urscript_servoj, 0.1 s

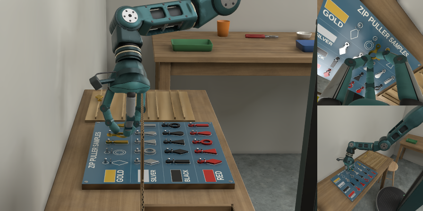R joints -27 30 56 41 -74 98, 487 292 865, 4 5 -100, 18 -98 -4, 10, tips 0 -7 154, 22 13 152, -6 3 154. Torso joints 787. Base. Camera 461 1393 1302, -4 -94 -33, -100 4 2
servoj([-0.4745, 0.5301, 0.9752, 0.7223, -1.2877, 1.7162])
rq_move(238)
set_thumb([0.000, -0.007, 0.154])
set_index([0.022, 0.013, 0.152])
set_middle([-0.006, 0.003, 0.154])
set_torso([0.787])
set_base([0.000, 0.000, 0.0000])

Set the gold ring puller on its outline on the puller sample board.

servoj([-0.5023, 0.6004, 0.8248, 0.7104, -1.1263, 1.9083])
rq_move(255)
set_thumb([0.000, 0.005, 0.148])
set_index([0.012, 0.007, 0.147])
set_middle([0.008, -0.005, 0.145])
set_base([0.000, 0.000, -0.0003])
